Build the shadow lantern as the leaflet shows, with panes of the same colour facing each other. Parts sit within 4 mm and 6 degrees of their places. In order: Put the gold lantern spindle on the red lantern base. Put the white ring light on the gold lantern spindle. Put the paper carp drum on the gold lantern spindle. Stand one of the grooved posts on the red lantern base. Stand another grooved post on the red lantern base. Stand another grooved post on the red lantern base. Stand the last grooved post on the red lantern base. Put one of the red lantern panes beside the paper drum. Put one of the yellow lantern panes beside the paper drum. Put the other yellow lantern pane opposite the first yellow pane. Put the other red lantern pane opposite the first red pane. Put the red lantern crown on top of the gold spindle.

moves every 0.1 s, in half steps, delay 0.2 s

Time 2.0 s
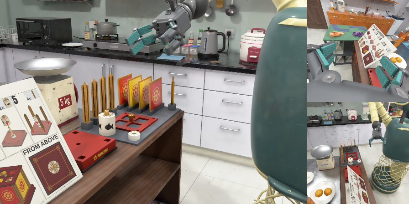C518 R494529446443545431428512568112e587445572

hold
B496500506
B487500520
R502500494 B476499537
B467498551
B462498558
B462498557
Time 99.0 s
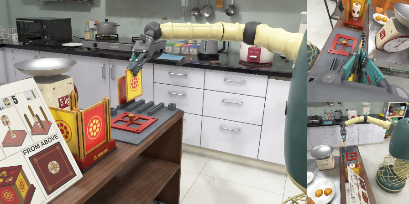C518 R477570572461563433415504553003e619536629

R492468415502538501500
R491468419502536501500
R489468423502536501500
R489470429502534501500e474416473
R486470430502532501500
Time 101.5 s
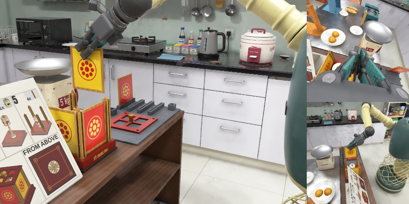C518 R446538487430563534544500590003e558473560

R502508501
R501516498
R501520498
R500524500
R500522500
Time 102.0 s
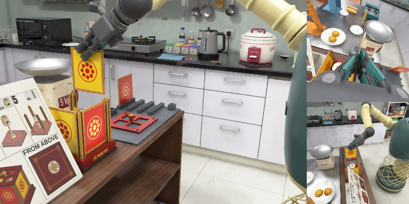C518 R446540487430563534544500590003e557473560

R500514500
hold
hold
hold
R500526500
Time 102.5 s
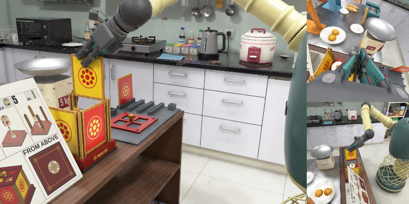C518 R446544487430563534544500590003e556475560

R501552498
R500566500
R500568500
R500568500
R501568498
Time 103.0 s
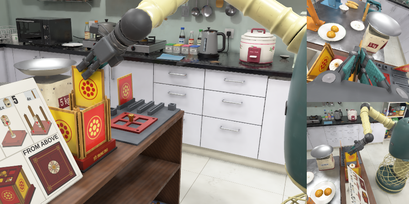C518 R446555487430563534544500590003e553479560

R501568498
R501566498
R500552500
R500536500500500500514
R502518501
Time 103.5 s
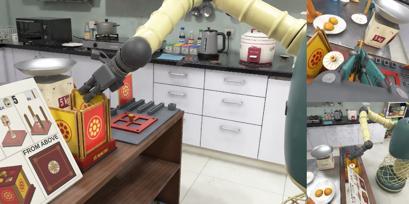C518 R446574487430563534544500590003e547488560

hold
hold
hold
hold
R506466496
R513434494500498500500
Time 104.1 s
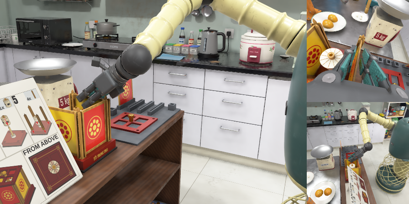C518 R447577487430563534544500590020e546490560

R516420504500488500500
R513430522500476500503
R512458552498468499503
R515484577498464499500
R517496588498462499500
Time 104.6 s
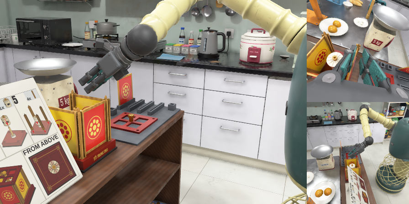C518 R449562488427563528536500593020e554482566

R518502591498462499500
R520504593498460499500
R519506595498460499500
R519506595498462499503
R520506592498462499500
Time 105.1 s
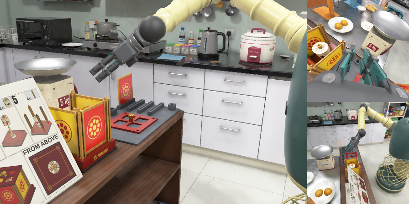C518 R454560511423564500501501600023e578487595

R518504580498466499500e574494537
R514502570498472499500e557494524
R511500560500476500500e547524533
R510504562500476500500e543566549
R514506563498474499500
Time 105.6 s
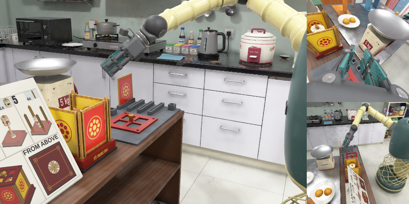C518 R459562534427564475469502595026e599490609

R514504563499474497503
R514504568501472498500
R515504577500466500500
R520506587497464501500
R520506593498462499500
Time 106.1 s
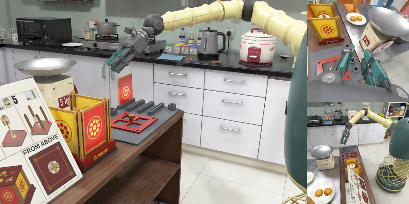C518 R462562552436564458447503585029e610511622

R520504592498462499500
R519504589500462500503
R519506589500462500500
R517508584498464499500
R511516556501474498500
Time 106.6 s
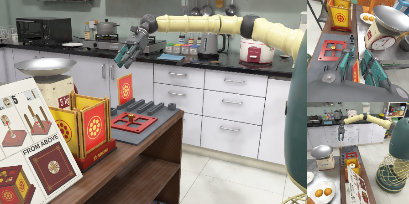C518 R467564577454563437421504562030e614530627

R504522519503486499500
R499518497
R497512497501498498500
hold
R498504499
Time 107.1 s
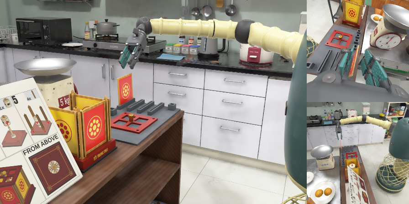C518 R470567590468563429411505545032e609535626

hold
hold
R496522488500500500492
R493546478500500500490
R490556475
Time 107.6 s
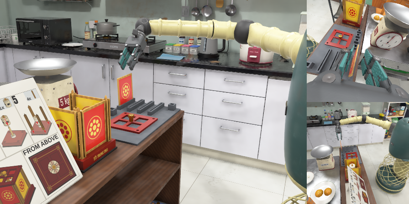C518 R470569590469563429410505544032e608535626

R492550477
R493542480
R496530483
R497516490
hold
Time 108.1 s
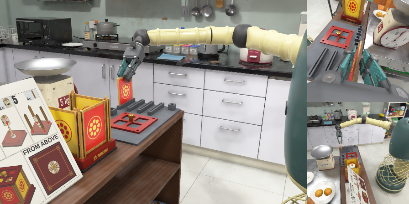C518 R468582584469563429410506544022e606540625

hold
R501498498502500501478
hold
R501500498500500500500
hold
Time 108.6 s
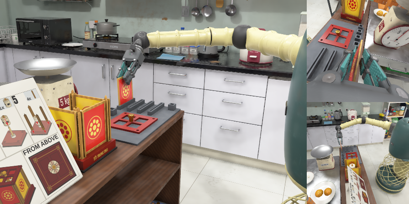C518 R467584583469563429410505544021e606541625

hold
hold
R498472499
R493442495
R482430476
R466436450
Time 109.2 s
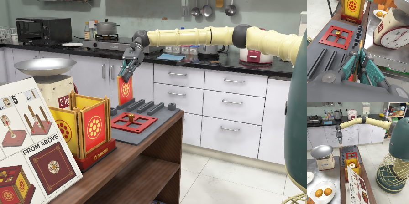C518 R467580584468563429411505544003e606540625

R453450433
R447462421501500503500
R446466419
R446466419
R445466416
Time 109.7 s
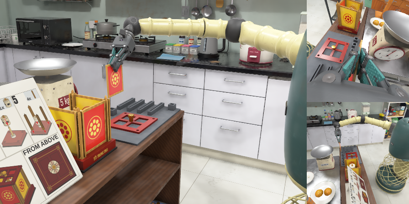C518 R456566567469563429410504544003e596533621

R447466415
R450466414501502503500
R454466414
R459466411e452470462
R463466408
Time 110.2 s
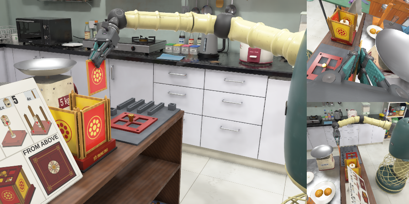C518 R442557544468563430410503544003e580527611

R468466406501500503500
R470466405
R477466405
R479466404499500502500
R482466403
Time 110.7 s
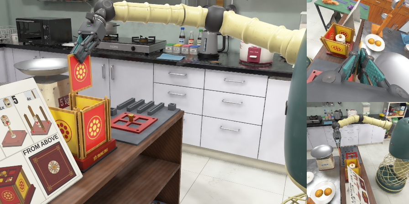C518 R432547519467564430410502544003e566519600

R484466404e468466455
R484468404501500503500e468462451
R486466404
R487470407
R487478418
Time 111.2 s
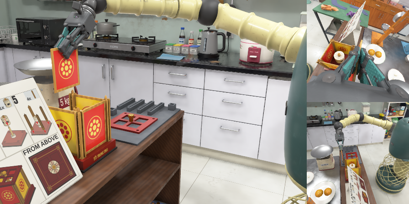C518 R428538492466563430410501544003e556511587

R492502448
R496520477
R500518496
hold
hold
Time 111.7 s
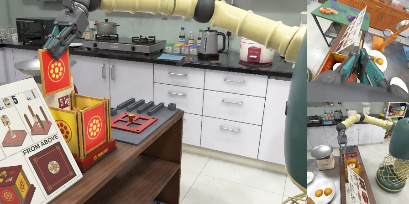C518 R425538477466563430410500544003e549508577

hold
R499504502
R497510501
R498516499
R501522498
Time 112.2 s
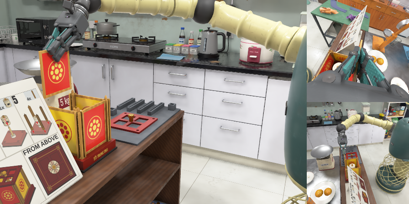C518 R425539477466563430410500544003e549508578

R502524501
R500522500
R500514500
R501506498
hold
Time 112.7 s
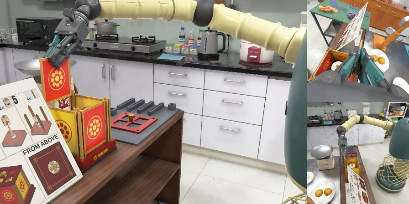C518 R425544478466563430410500544003e549511579

hold
R500524500
R500552500e498518506
R500566500
R500566500
R500570500
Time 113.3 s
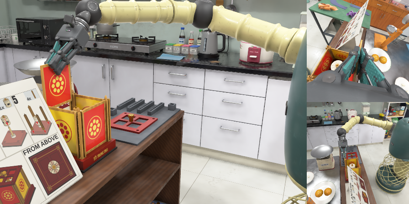C518 R425550477466563430410500544003e549514579

R500568500
R500568500
R500564500
R500554500
R500536500500502500514
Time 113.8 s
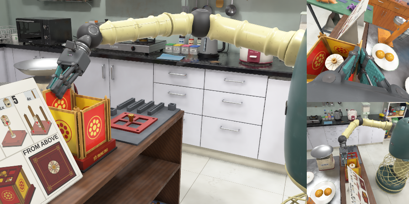C518 R425569477466563430410500544003e547524581

R502518501
hold
hold
hold
hold
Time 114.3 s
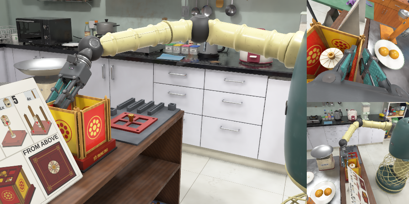C518 R425578478466563430411500545020e547529582

R504468506e507474503
R509436516502500501503
R521420534505506498500
R534428550509514493505
R543454566513520488500
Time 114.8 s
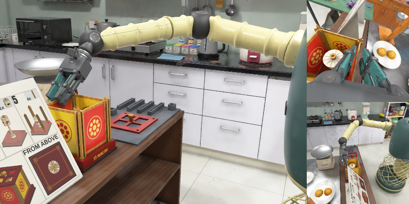C518 R426571479465563431411500545023e549523583

R551486573516526487504
R554508577517528485500e561410519
R555518575517528485506
R560526573516530487500
R565532575514534491506
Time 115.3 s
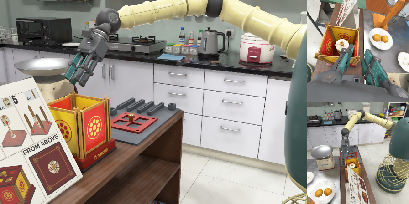C518 R438562498459574447422502562032e564500590

R572534569510534497500
R573538561506534502505e566410489
R568540546502530505500e555406470
R560536534499526508500e539402444
R550532526499522508505e524398417
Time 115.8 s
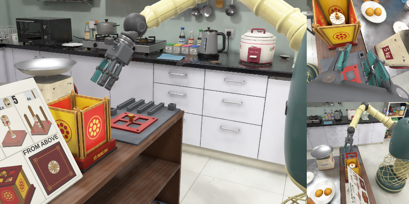C518 R456571517450580468445499584049e582478591

R534520517500514506500e507416415
R523514507499508504500e499444435
R519514505499506502500e503490493
R517512507499506502500e514530546
R514512508499506504500e518550569
